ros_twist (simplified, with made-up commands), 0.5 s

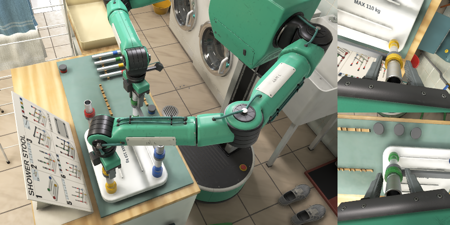R 544 -56 1037, 0 0 -100, -4 100 0, 50. L 770 153 1037, 0 0 -100, 4 100 0, 50. Base. Camera 921 592 1906, -41 -48 -78, -82 56 8

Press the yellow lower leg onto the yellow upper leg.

right_twist: {linear: {x: 0.000, y: -0.002, z: 0.012}, angular: {x: 0.02, y: -0.04, z: 1.78}}
right_gripper: {position: 0.050}
left_twist: {linear: {x: 0.000, y: 0.000, z: 0.000}, angular: {x: 0.00, y: 0.00, z: 0.00}}
left_gripper: {position: 0.050}
cmd_vel: {linear: {x: 0.000, y: 0.000}, angular: {z: 0.000}}
